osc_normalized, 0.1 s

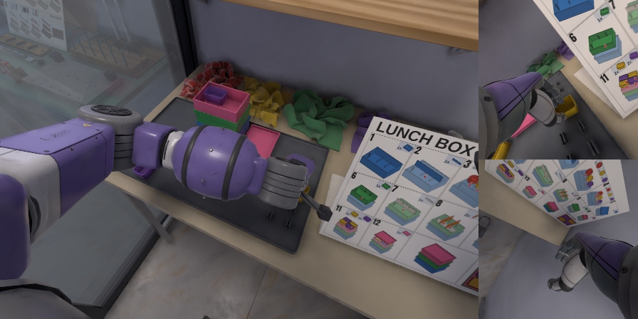R 261 -273 281, -79 -26 -55, 60 -48 -64, 46, tips 15 16 124, 21 78 125, 4 78 125, -12 79 122. L 447 13 63, 7 -1 -100, -99 12 -7, 19, tips 15 -30 124, 24 -64 126, 7 -64 126, -10 -40 66. Base. Head 24 54. Camera 136 30 566, 54 24 -81, 41 -91 0

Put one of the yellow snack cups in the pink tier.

[0.000, 0.000, 0.000, 0.000, 0.000, 0.000, 0.04, 0.000, 0.000, 0.000, 0.000, 0.000, 0.000, 0.000, 0.000, 0.000, 0.000, 0.000, 0.000, 0.000, 0.000, -0.003, 0.000, 0.000, 0.000, 0.60, 0.000, 0.000, 0.000, 0.000, 0.000, 0.000, 0.000, 0.000, 0.000, 0.000, 0.000, 0.000, 0.000, 0.000, 0.000, 0.000, 0.000]
